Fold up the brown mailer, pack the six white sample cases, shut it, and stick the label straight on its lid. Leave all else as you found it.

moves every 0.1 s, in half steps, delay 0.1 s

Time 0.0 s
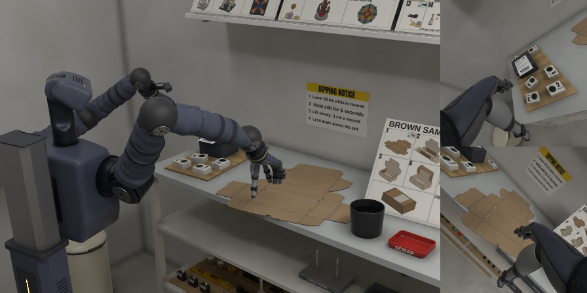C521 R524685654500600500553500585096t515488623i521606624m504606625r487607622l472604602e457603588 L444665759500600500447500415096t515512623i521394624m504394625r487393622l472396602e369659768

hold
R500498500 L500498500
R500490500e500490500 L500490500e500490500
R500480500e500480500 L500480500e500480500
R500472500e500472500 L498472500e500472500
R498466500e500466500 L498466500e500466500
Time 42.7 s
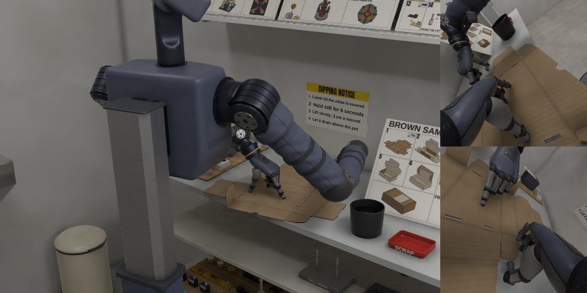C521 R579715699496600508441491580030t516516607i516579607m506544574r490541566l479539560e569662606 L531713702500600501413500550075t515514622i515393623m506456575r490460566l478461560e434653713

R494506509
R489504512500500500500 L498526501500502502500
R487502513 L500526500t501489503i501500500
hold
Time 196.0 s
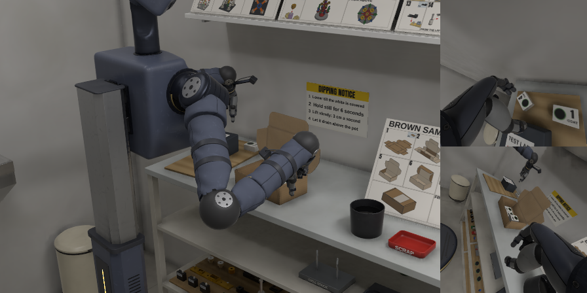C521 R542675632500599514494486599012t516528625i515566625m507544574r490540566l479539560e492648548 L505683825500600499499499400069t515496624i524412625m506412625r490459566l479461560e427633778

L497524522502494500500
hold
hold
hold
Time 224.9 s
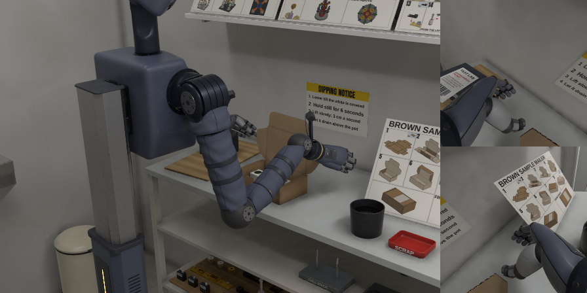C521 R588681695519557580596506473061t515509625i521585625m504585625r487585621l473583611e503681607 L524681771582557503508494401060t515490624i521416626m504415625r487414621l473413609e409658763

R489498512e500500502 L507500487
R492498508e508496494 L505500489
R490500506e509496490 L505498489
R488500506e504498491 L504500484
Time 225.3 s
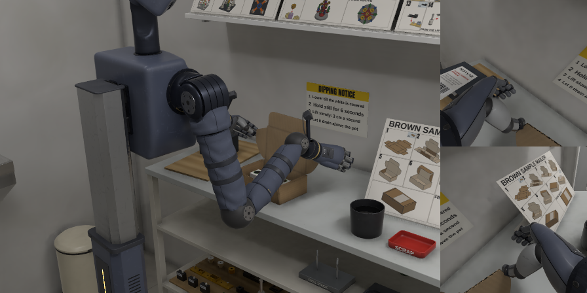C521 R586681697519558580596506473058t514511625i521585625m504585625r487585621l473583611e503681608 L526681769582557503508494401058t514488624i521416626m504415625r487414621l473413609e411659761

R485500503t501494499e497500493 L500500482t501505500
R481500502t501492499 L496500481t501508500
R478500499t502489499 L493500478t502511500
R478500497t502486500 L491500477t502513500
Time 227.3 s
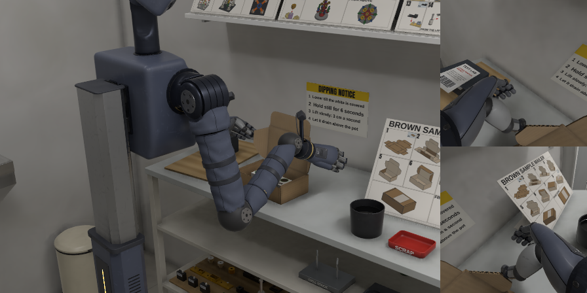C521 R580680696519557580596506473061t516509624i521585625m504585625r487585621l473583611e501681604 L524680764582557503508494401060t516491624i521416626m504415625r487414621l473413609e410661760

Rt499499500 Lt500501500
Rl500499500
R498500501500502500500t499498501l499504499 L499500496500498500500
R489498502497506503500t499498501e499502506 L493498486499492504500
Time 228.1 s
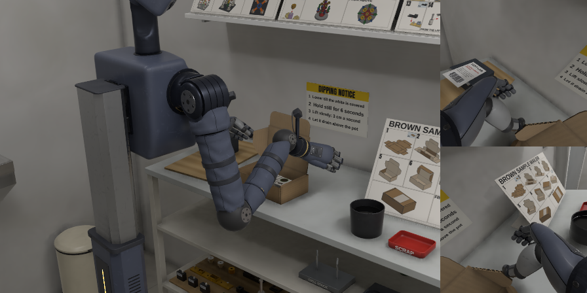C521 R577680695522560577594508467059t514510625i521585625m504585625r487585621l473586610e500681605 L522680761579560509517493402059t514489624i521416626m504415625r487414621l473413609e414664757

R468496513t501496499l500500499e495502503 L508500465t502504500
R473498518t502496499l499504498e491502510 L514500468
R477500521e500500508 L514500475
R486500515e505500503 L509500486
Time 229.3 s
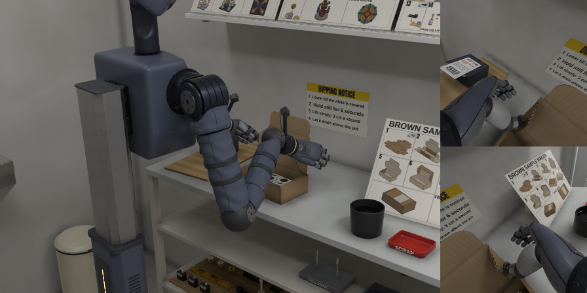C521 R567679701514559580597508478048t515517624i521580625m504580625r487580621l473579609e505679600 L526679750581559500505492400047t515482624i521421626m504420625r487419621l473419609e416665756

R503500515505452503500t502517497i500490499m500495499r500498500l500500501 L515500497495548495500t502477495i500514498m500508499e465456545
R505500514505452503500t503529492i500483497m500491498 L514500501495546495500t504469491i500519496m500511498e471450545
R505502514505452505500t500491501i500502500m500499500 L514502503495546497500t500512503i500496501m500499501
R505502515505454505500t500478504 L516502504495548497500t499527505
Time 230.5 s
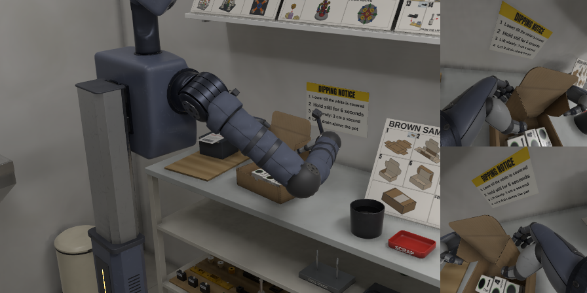C521 R564679713439550562576513564053t515508625i521576625m504576625r487577621l472579609e545652592 L537679744551549430424488436057t515496624i521424626m504424625r487423621l472421609e419632780

R498500501t501507500 Lt499491500
Rt501506500 Lt499493500
Rt500505500
hold
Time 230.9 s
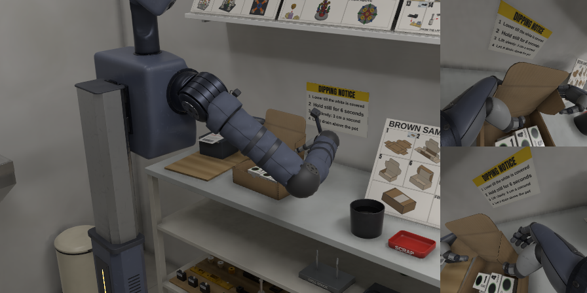C521 R564679714439550562576513564045t516516624i521576625m504576625r487577621l472579609e545652593 L538679744551549430424488436046t516485624i521424626m504424625r487423621l472421609e419632779

hold
R507498489500496500500 L480482524t500505500i500494500m500494500r500494500l500496500
R515494481500494500500 L462466547
R520492478500494502500 L456458555500502500500l500496500
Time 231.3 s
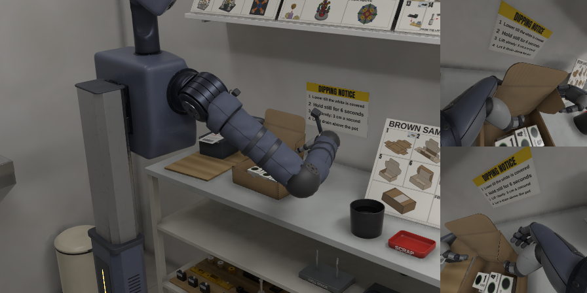C521 R564679713439550561575513565042t515519624i521576625m504576625r487577621l472579609e545652593 L536678746551549430424487436047t515484624i521423626m504422625r487422621l472420609e418630780

R519494480500494502500t500499500 L457458554l500497500
R521496482 L463462551
R522498487 L469468546
R522500487t500499500 L471470547502500500500
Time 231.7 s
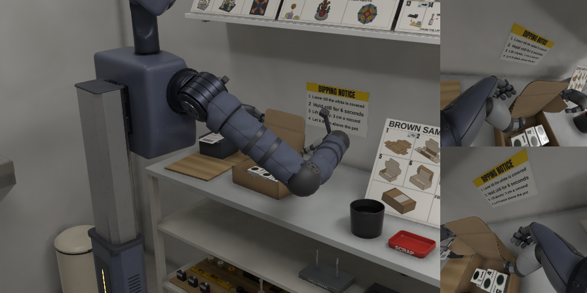C521 R568678708436549559572514568043t515518624i521576625m504576625r487577621l472579609e546651592 L527669758551549429424488436055t515488624i521418626m504418625r487417621l472415609e413608786

R524498495 L475488545501498502500e500448498
R529496507 L482516543500496502500e498492500
R532496520 L495544538498496501500e508528502
R532498528 L507562530500494502500e516544502
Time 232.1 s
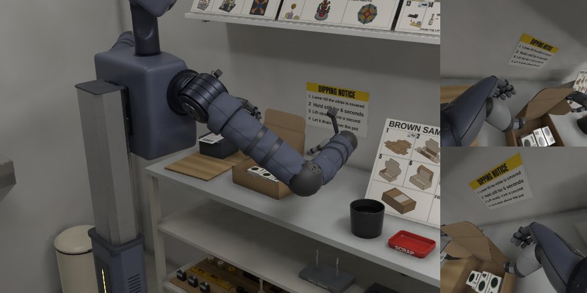C521 R574677707436549559572514567043t515518624i521576625m504576625r487577621l472579609e547651594 L522667767552550431425487435055t515488624i521418626m504418625r487417621l472415609e413595786

R517510533 L518560510500494502500e519552498
R496518534 L527544490
R488514524 L522524485
L508508492
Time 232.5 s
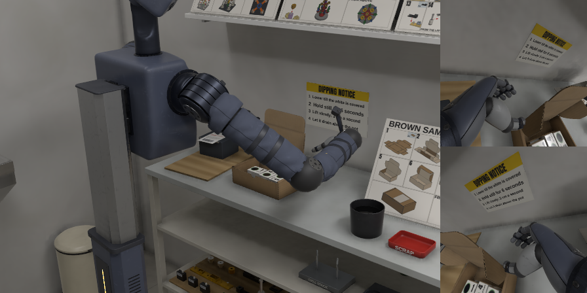C521 R578679715436549559572514568043t515517624i521576625m504576625r487577621l472579609e548652602 L525679770554550432427486433056t515488624i521418626m504418625r487417621l472415609e418605786

hold
hold
R491500502t500502500i500499500m500499500r500498500l500497500 L500500490t500498500i500502500m500502500r500502500l500502500
R483500502500500498500t500505500i500495500m500496500r500495500l500494500 L503500480500500498500t500489500i500510500m500510500r500510500l500510500
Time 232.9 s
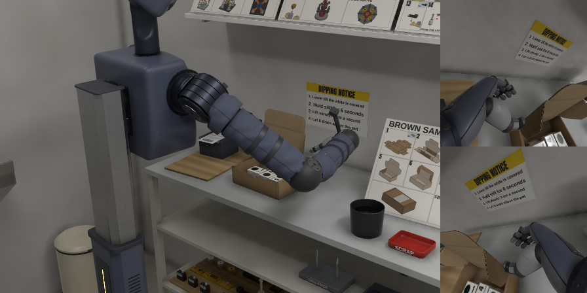C521 R577680716436549559573514567043t515517624i521576625m504576625r487577621l472579609e548653602 L526680769554550432427486433056t515488624i521418626m504418625r487417621l472415609e419607786

R479498501 L502498476t500494500i500503500m500501500r500506500l500506500
R479496501502500499500t500504500i500496500m500496500r500496500 L502496476502500499500t501480497i500510499m500505499r500506500l500506500
R479498503t500510498i500496499 L502496476t500497500i500505500m500505500r500505500l500505500
R481498504t500501500i500499500e497494493 L501498480t499499500m500505500
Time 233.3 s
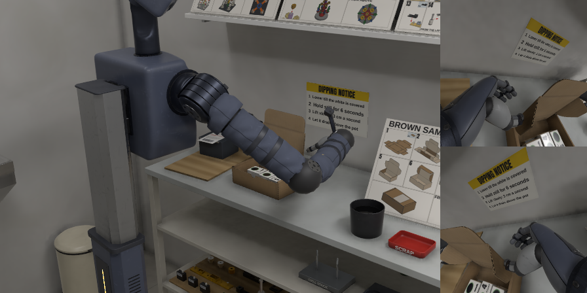C521 R573679716437550559573512568034t515522624i521571625m504572625r487572621l472573609e547653601 L527680764554550432427488433040t516478624i521425625m504422625r487425621l472423609e415614785

R481500502t501511497i500494499m500497499e499494494 L503498480i500501500m500504500
R481500502t500496501i500501501m500500501 L503500480t501488497i500507498m500503499
R483500504m500500501 L502500482t503475492i500514496m500506498
R482498506t500491502 L504498484t500503501i500498500m500501500
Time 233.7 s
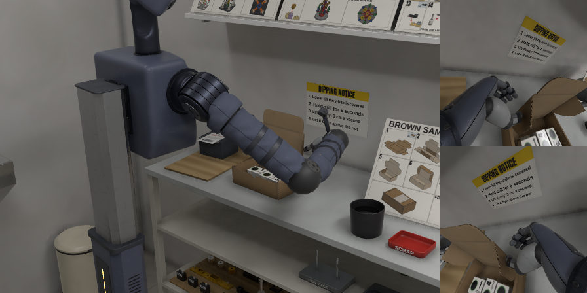C521 R569679717437550559573512567022t515531623i521567625m504569625r487571621l472573609e547653599 L528679760554550433427488432029t515473623i521431625m504429625r487429621l472427609e411622783

R484500508t500493501 L506498485t499515504i500493502m500499501
R488500507 L505498487t499522505
R493498504 L504500493t500510502
Lt500504500
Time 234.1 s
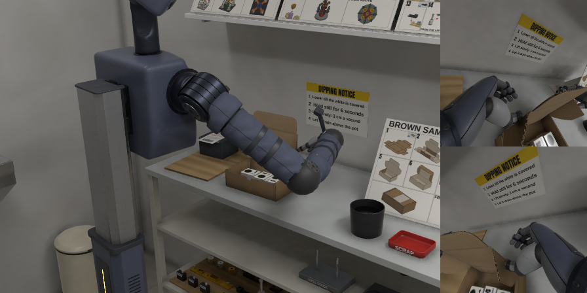C521 R565679718436550559573512568033t515522625i521570626m504570626r487571621l472573609e546653599 L529679757554550433427488432032t515476625i521430625m504430625r487429621l472427609e410626782

Rt501500500
Lt501500500
Rt501501500 Lt501499500
hold
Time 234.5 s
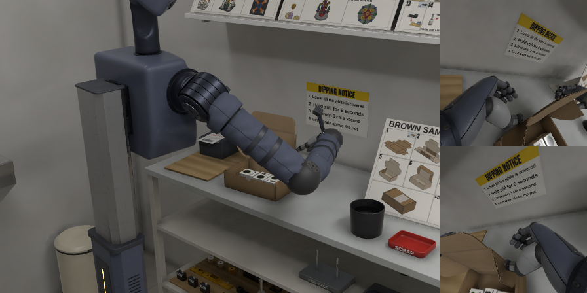C521 R565679718436549559573512568034t515521625i521570626m504570626r487571621l472573609e546653599 L529679757554550433427488432035t515480625i521430626m504430625r487429621l472427609e410626782

Rt501501500 Lt500498500
Rt500501500 Lt500498500
Rt500501500
hold
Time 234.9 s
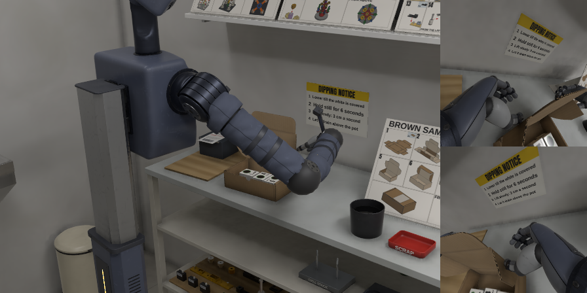C521 R565679718437549559573512568033t515522625i521570626m504570626r487571621l472573609e546653599 L529679757554550433427488432033t515478625i521430626m504430625r487429621l472427609e410627782

hold
hold
R511500496503490497500t500504499i500497499m500498499r500498500l500498500 L476500517503490497500t500496499i500502500m500501500r500502500l500502500
R522500493505482495500t501510498i500494499m500497499 L451500534505480495500t501489498i500506499m500502500
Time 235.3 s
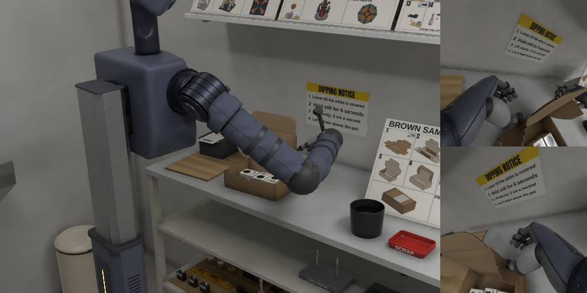C521 R565679718436550559572512568032t515523625i521570626m504570626r487571621l472573609e546653599 L529679757555550433428489432032t515477625i521430626m504430625r487429621l472427609e410627782

R521498490505490495500t501517496i500491498m500495499 L438502535505472495500t500495499i500503499m500501500
R518496486503504495500t500498500i500501500m500501500 L443502526505466497500t500502500i500499500m500501500
R514500477499524496500t499493502i500504501m500501501 L446502512504460499500t499505501
R511502472497540497500 L449500498502454500500e439566434
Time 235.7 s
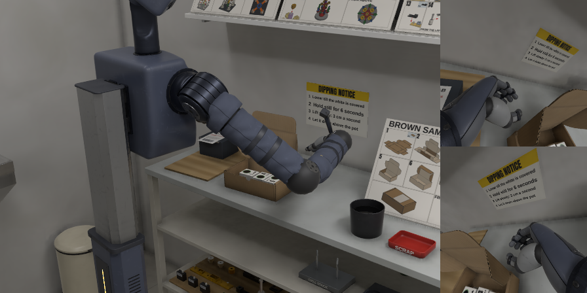C521 R570679716437551559571507570020t516532623i521565624m504567625r487569621l472571609e546653600 L516680764570551450445493417026t515472624i521432625m504431625r487431621l472429609e392640773

R505502470499544498500 L455498491501454502500
R495498478500540498500e468516460 L465498490502456500500
R489498485500538498500e440554484 L472502487502460500500
R488500489499540498500e408586505 L477502484501460502500
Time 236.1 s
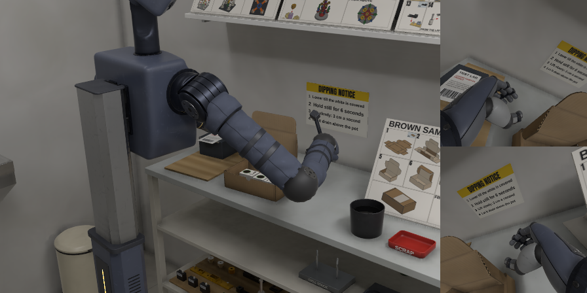C521 R571679711459552575589506545028t515525625i521568625m504568626r487569621l472571609e543653589 L507679764582552476476494403028t515475624i521431625m504432625r487431621l472429609e382653759

R481502485499548498500e379602527 L483502476501452502500
R474504480497556497500 L487502468501446502500
R473504477497560497500 L488500464501442502500
R474502480499556498500 L491500469501446502500e568566403
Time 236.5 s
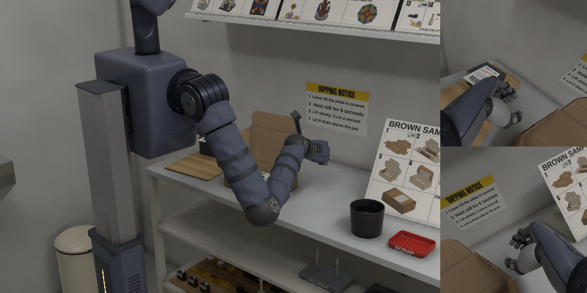C521 R568679707490554583599504509028t515525625i521568625m504568626r487569621l472571609e519672593 L503679760584554509513496401028t515475624i521431625m504432625r487431621l472429609e387668742

R484502488498536500500 L497502479501468502500e546534445
R496504499
hold
L504500499500500500500
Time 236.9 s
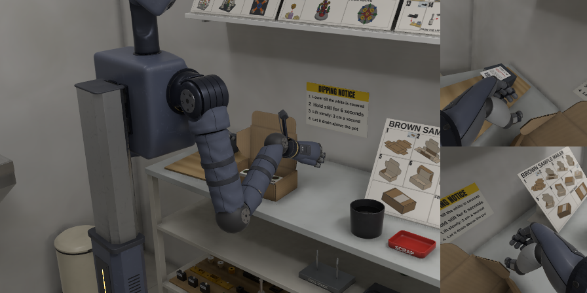C521 R566679705509555583599503488028t515525625i521568625m504568626r487569621l472571609e500681602 L502680758580555526533497406028t515475624i521431625m504432625r487431621l472429609e396677729

hold
hold
hold
L500502498
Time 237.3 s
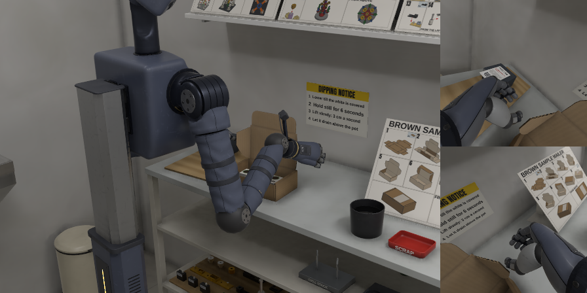C521 R566679705508555583599503488028t515525625i521568625m504568626r487569621l472571609e500681602 L502679757580555526533497406028t515475624i521431625m504432625r487431621l472429609e396677729

R500500502
hold
hold
L500500498
R497500503500504502500 L508500494498498500500
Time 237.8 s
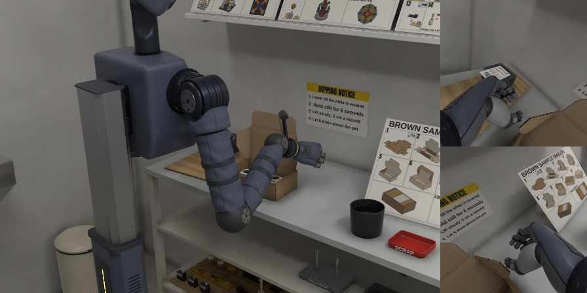C521 R566679705508555583599503488028t515525625i521568625m504568626r487569621l472571609e500681602 L502680757580555526533497406028t515475624i521431625m504432625r487431621l472429609e396677729

R492498508498506501500 L515500489498496501500
R486498509498508500500e490504516 L516498483500494502500
R482500508498508500500e492504508 L515498479500492502500
R478500507500506500500e490502506 L514498477500494502500
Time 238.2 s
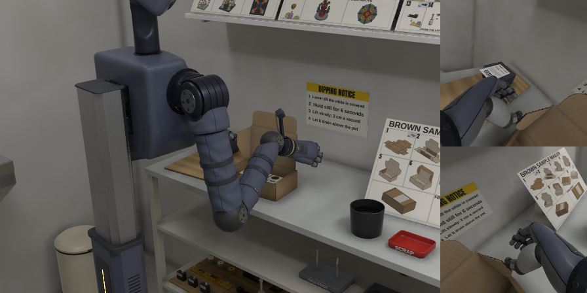C521 R564679707512556582598504483027t515526625i521568625m504568626r487569621l472571609e498682605 L505680754578556528536496407028t515474624i521431625m504432625r487431621l472429609e401679726

R473500508500504500500e491502504 L514498475500496500500
R475500511e495502503 L516498477
R476500513t500499500e499500504 L515498481
R486498509e501500502 L511498488
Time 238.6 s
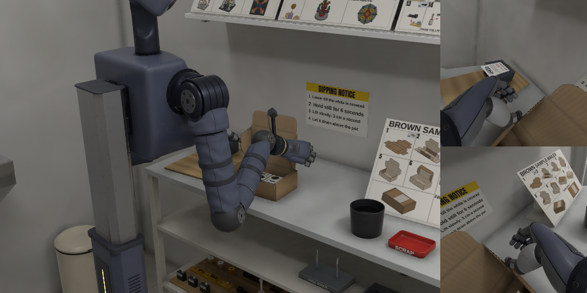C521 R559679708514556581598503480026t515527624i521568625m504568626r487569621l472571609e496682606 L508679749577556530539496408027t514473624i521431625m504432625r487431621l472429609e406681722

Rt500498500e502500500 Lt501502500
Rt501497500
Lt501503501
R500500502500498500500t501497500 L500500500500502500500
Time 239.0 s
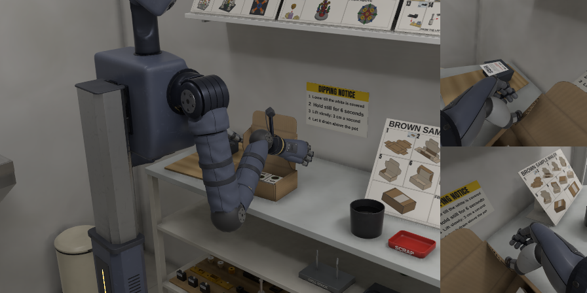C521 R557679709514556581598503480026t515527624i521568625m504568626r487569621l472571609e496682606 L509679749577556530539496408027t515473624i521431625m504432625r487431621l472429609e408681721

R503500505501484502500t501497500 L503502505498516500500
R508500510501470504500 L506502510496530499500
R511500513499464504500t500497501 L509500512496536499500t501503500e459476562
R511500513499462504500 L509500512496538499500e461470569
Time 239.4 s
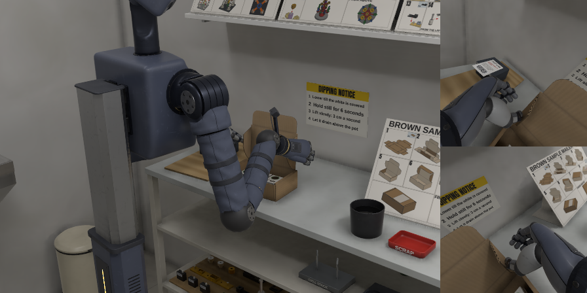C521 R558679711501556583600505496028t515525624i521568625m504568626r487569621l472571609e503680602 L510680749581556517524494403028t515474625i521431625m504432625r487431621l472429609e404680725

R509502512501462506500 L509500512496538499500e462466565
R506500512501462504500 L510500511496538499500e465462564
R506500510503462503500 L510498509497538497500e467458562
R506500512503462505500 L510500509497538497500e471456563
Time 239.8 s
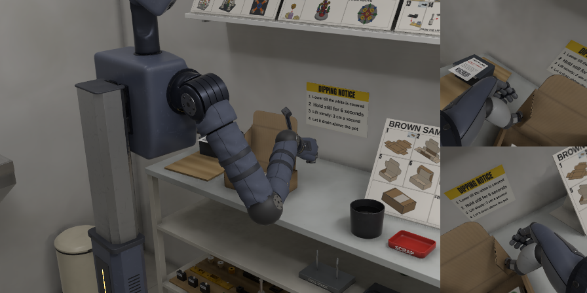C521 R559679713475556579597508525028t515525624i521568625m504568626r487569621l472571609e521672595 L512680751583556492495492400029t515476624i521431625m504432625r487431621l472429609e395673740

R506500512501462504500t501499500 L511500507497536497500t501501500e477452562
R504500511503462503500 L511500507497536497500
R504500511503464505500 L511500507497538497500
R504500511501464504500 L511500507497538495500
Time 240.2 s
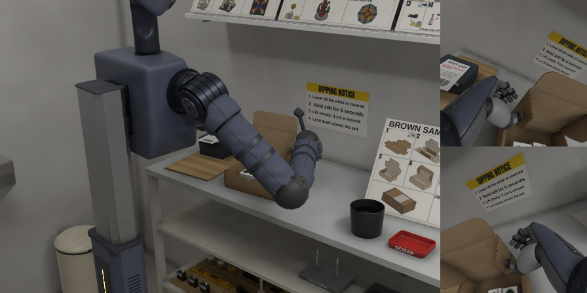C521 R559680716452553570585510551028t515525624i521568625m504568626r487569621l472571609e537659592 L515680751578553467467490406029t515476624i521431625m504432625r487431621l472429609e390662753

R503498513503462503500 L511500505497538495500t501500501
R501498513503466503500 L509500504499534498500
R500498508501478502500 L505498505498520500500
Rt502501501 L501498502
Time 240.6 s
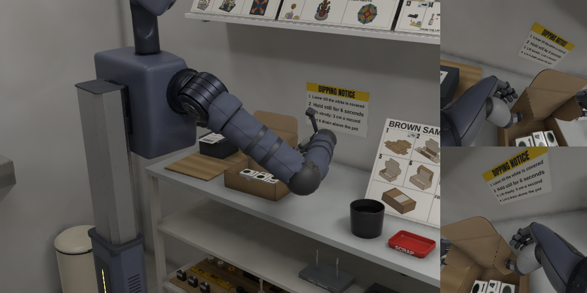C521 R559679718434551556569511571029t514524624i521568625m504568626r487569621l472571609e546652597 L517679752568551447444489418030t515476625i521431625m504432625r487431621l472429609e390650765

Lt501499500
Rt502501500
Rt502501500 Lt501499499
L502500499500502500500
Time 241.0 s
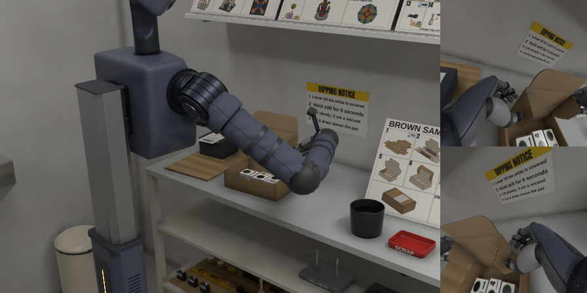C521 R559679717433551555568511573028t515525625i521568625m504568626r487569621l472571609e546653598 L517679752567551446443489419029t515475625i521431625m504432625r487431621l472429609e390648767

R499500506499492504500 L507502497498508500500
R495502511499484506500 L513502497496516501500t501499500
R494502515499480506500 L515502497493520503500
R494500515497482505500t502500499 L515502499493516503500
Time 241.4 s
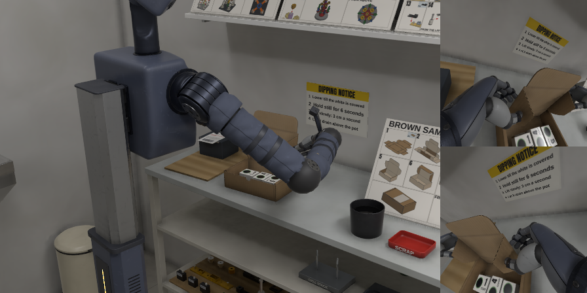C521 R558679719428549549562513578028t515525625i521568625m504568626r487569621l472571609e547653601 L518680751562549439436487424028t515475624i521431625m504432625r487431621l472429609e393645770

R491500514498494501500 L514500495498506501500
R487498513498504500500 L513498489502496500500
R485498511498510500500 L514496485502490500500
R486496509500512498500 L513496489500488502500
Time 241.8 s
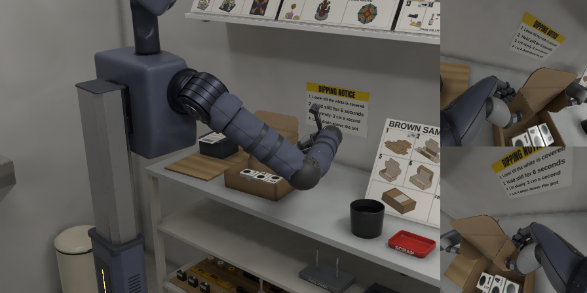C521 R556679722426549545559515579028t515525624i521568625m504568626r487569621l472571609e548653606 L521680750560549437434485426028t514475624i521431625m504432625r487431621l472429609e397642773

Rt501501500 L510498494500492500500
R497500503
Rm500500499
Rt501501501 Lt502500500
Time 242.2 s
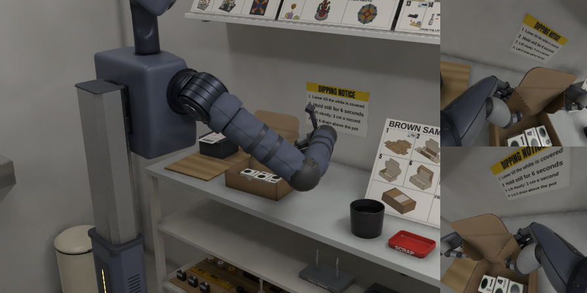C521 R555679723428549549562515577028t515525624i521569625m504568626r487569621l472571609e547653605 L523679749562549439437485423028t514475624i521431625m504432625r487431621l472429609e398647770

hold
hold
Ri500499500l500499500 Li500501500l500501500
R497500505t500501500i500495500m500496501r500495500l500495500 L504500499t501500500i500505500m500505500r500505500l500505500
R496500509 L509500498
